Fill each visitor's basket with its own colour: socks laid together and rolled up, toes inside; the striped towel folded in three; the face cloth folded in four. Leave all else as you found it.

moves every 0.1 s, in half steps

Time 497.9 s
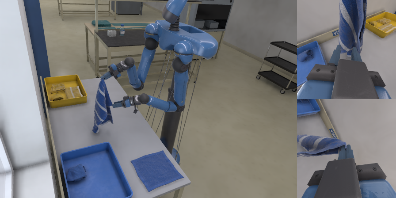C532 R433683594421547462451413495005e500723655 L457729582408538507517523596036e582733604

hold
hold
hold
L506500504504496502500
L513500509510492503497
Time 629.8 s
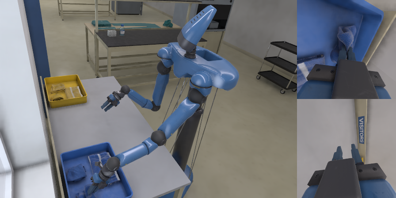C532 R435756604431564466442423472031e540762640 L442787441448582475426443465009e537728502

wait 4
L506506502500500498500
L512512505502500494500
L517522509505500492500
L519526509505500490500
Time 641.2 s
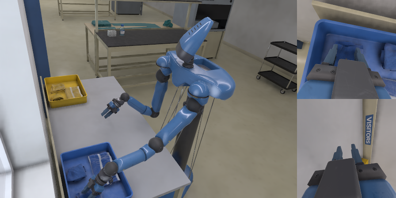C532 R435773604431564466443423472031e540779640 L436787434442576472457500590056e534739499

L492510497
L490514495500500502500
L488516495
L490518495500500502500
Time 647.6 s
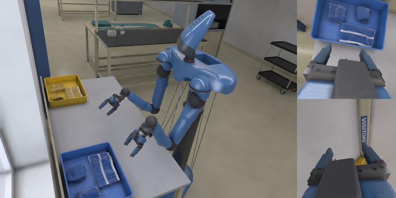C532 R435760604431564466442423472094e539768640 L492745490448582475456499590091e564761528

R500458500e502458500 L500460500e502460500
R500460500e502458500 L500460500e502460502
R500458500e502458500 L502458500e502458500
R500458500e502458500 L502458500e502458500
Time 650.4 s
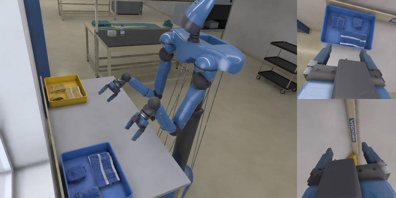C532 R435728604431564466442423472094e540734640 L492714490448582476456499590091e565728528

hold
hold
hold
hold
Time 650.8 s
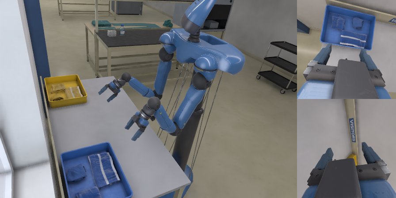C532 R435728604431564466442423472094e540734640 L492714490448582476456499590091e565728528

done
